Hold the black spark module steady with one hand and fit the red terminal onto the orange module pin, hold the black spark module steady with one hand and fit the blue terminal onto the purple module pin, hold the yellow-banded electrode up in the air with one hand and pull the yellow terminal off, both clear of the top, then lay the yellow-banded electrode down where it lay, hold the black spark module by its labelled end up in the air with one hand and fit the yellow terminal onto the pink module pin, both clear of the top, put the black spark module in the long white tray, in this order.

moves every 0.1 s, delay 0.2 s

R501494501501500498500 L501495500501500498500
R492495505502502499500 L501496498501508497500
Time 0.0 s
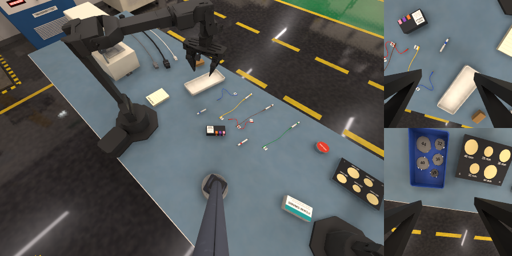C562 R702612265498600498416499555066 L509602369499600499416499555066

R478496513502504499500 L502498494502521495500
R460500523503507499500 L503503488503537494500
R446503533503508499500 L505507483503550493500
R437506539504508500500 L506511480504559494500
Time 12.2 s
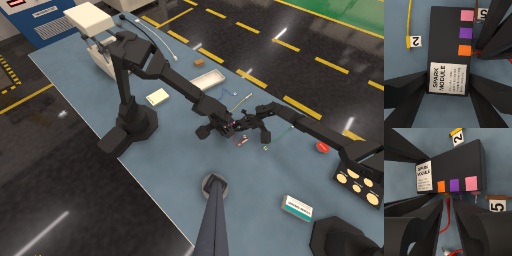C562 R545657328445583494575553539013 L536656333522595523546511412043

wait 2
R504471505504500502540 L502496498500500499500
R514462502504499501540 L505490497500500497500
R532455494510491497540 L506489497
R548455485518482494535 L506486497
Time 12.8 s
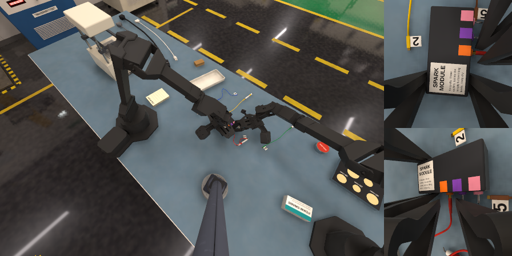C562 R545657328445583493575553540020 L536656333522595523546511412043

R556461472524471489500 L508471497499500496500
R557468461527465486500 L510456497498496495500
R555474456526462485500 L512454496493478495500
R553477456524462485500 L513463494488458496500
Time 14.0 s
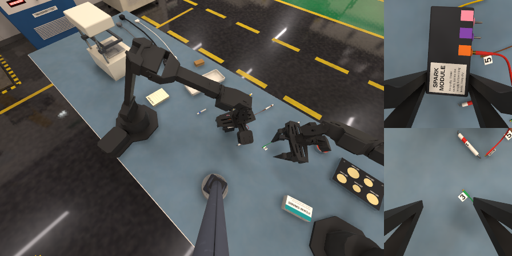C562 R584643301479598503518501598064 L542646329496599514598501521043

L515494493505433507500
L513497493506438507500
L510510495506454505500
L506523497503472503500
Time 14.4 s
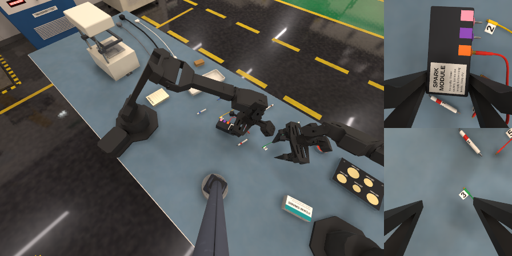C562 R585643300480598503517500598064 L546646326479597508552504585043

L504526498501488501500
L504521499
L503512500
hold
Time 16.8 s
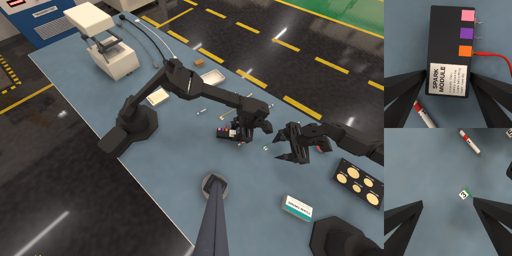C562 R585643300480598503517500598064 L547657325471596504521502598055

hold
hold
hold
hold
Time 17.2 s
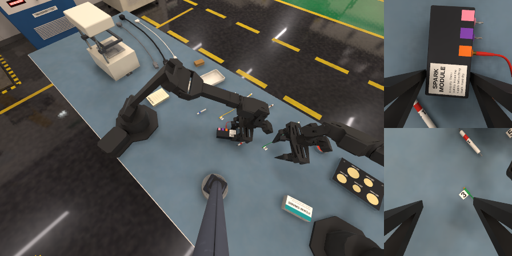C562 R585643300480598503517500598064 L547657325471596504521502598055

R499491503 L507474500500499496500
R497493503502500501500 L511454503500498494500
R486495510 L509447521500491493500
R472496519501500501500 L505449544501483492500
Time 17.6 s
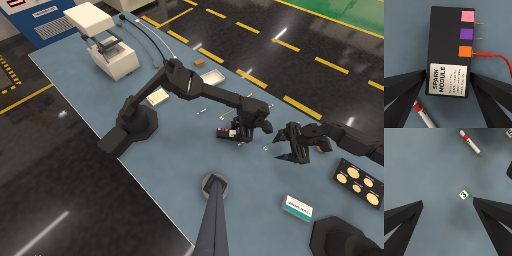C562 R585643300480598503517500598064 L547656325471596504521502598055

R452497531 L499460567502474493500
R439496538502500500500 L494471582502469494500
R431495543 L491478586502468495500
R429494543503500501500 L491480584502469495500
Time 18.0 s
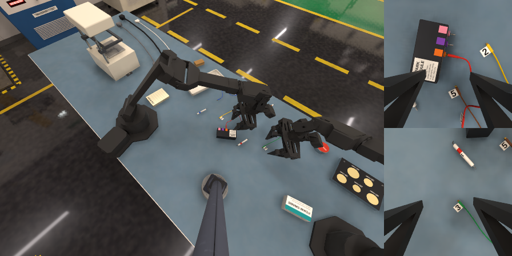C562 R576643306480598503519501598064 L547646338473596501503500600055

R435496540 L491486579502470497500
R445498535 L491491573502472498500
R459503528503500501500 L493497564502477498500
R471506521 L495504554501483498500
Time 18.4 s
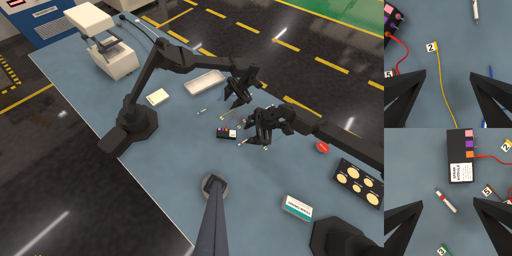C562 R555644319480598504519500598064 L544645364475597495468497595055

R483504514503500502500 L496513537501490499500
R490499509 L498515523
L500511511
L500505504500500499500
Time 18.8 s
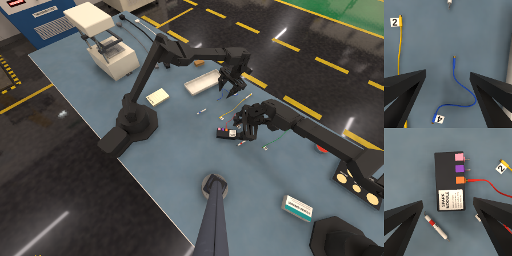C562 R547648324480598505519499598064 L541647380475597491452496588055

hold
hold
hold
hold
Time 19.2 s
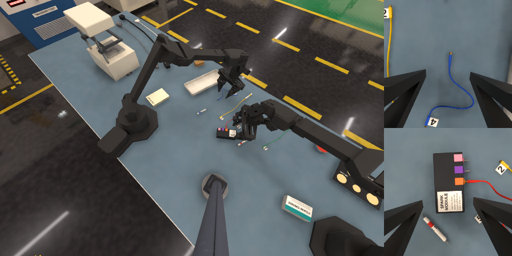C562 R547648324480598505519499598064 L540651382476597491451496587055

hold
hold
hold
R498505504501501501500 L499495499501501497462
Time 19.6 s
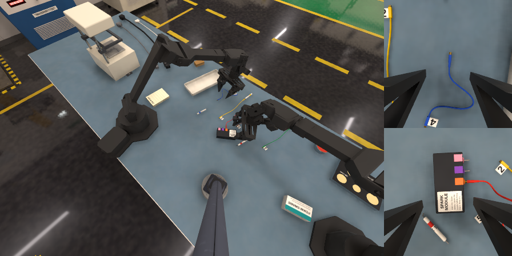C562 R547648324480598505519499598064 L540651383476597491451496587055

R499517503501501500500 L497494497501502496500
R499524502500501500500 L495496495
R500524501 L496495495501503495500
R499515501 L497503495501502497500
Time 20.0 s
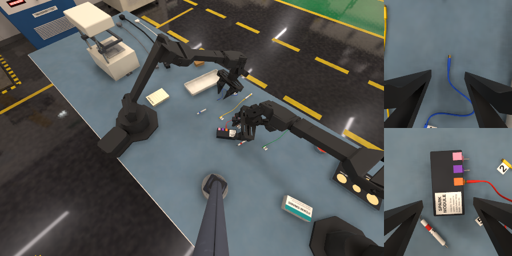C562 R547650325480598505520499598064 L539653382475596491451496587042

L498509495500502499500
L500506497
L501503498
hold
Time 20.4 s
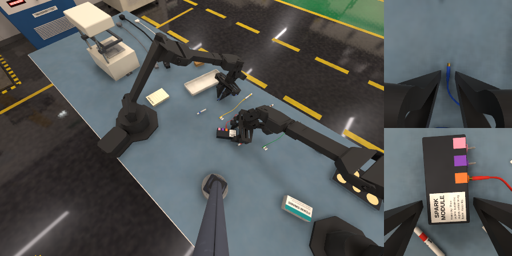C562 R547658325481598504520500598064 L537657381476597491453496588017

hold
R499497501501500501460 L501500499501500499483
R499496501501500501460
R499496501501500501460
R499496501501500501460
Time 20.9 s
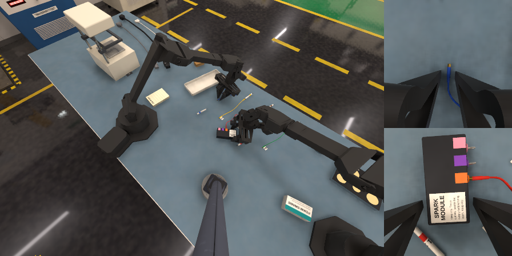C562 R547658325481598505520499598058 L537658380476597491453497588013

R498495501501500501460 L498500504
R498495501501500501490
R498495501501500501490
R498495501501500501490
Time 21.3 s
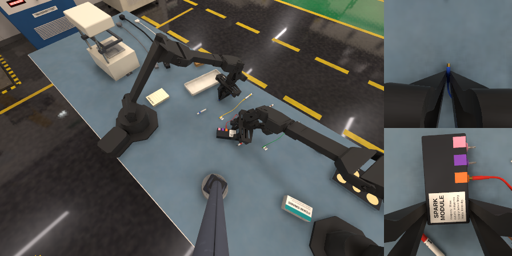C562 R547658325481598504520500598043 L538658379476597491454497589004

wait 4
L503479503501500497500
L508460500502499494500
L507449488501492489500
L508444472500484482500
L506457450496474476500
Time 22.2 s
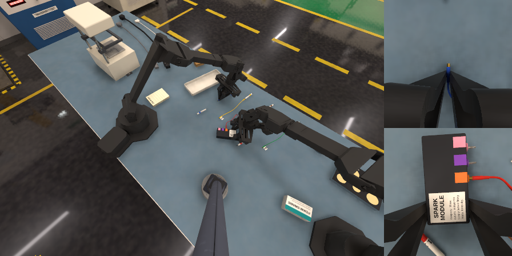C562 R547658324481598504520500598043 L537657379476597491454497589003

L506473433491467472500
L506483427487464470500
L506486429484464471500
L505488436483468475500
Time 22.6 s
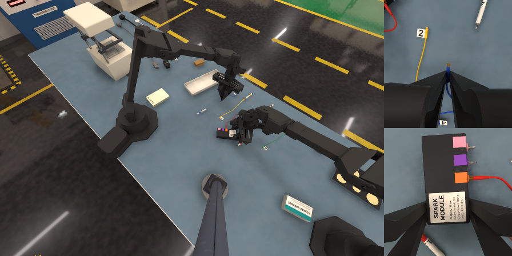C562 R547658324481598504520500598043 L538646370493599486437506577003

L505491445483472479500
L505500456486479485500
L506508467489485490500
L510508479493491493500
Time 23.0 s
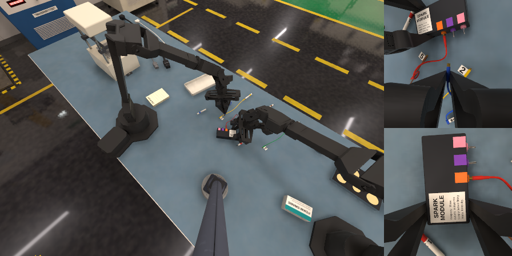C562 R547658324481598504520500598043 L539646348527593474418537545003

L512504488496495494500
L510502494
hold
hold
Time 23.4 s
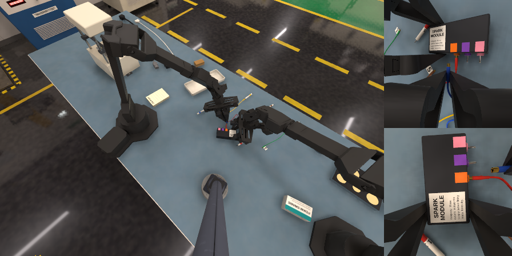C562 R547658324481598504520500598043 L541649337542585469417550526003

hold
hold
L498495501500501497500
L492495503499502495500
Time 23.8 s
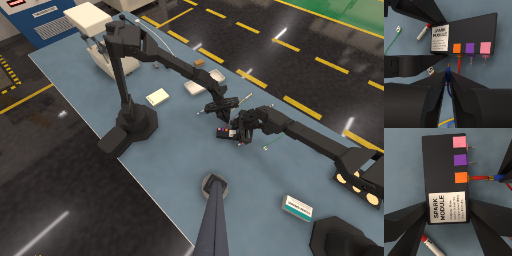C562 R547658324481598504520500598043 L542650337543585469417551524003

L487504506498503496500
L487510509497501497500
L492511507497500498500
L497511504
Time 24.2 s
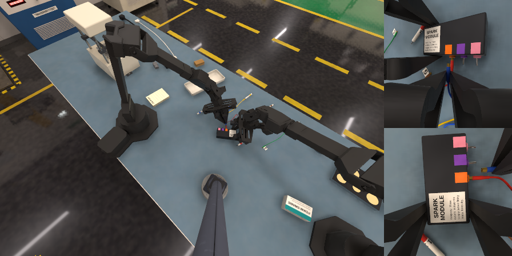C562 R547658324481598504520500598043 L539652337543584467419552527003

L500508501
hold
hold
hold
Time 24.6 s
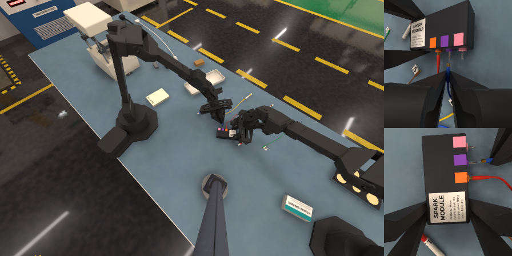C562 R547658324481598504520500598043 L537655338543583464420554527003

hold
hold
hold
L502492500501500497500
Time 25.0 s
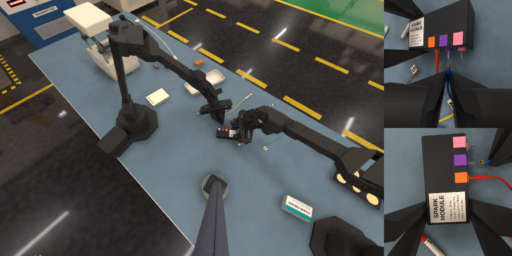C562 R547658324481598504520500598043 L537656338543583464420554526003

L503487498
L504485497501500496500
hold
L504486496501500496500
